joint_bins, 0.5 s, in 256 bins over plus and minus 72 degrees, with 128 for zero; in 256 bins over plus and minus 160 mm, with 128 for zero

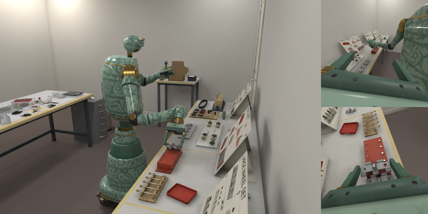R joints 7 36 19 96 41 -142 -38, 300 -645 887, -31 -66 -69, -91 42 0, 84. L joints 32 50 -19 125 -69 70 -87, 361 106 1157, -10 -99 -7, -96 11 -25, 110. Torso joints 343. Base. Camera 109 -1854 1469, 10 95 -28, 99 -10 -1

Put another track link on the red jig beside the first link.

128 128 126 126 127 129 128 171 128 128 128 128 128 128 128 255 128 128 128 128
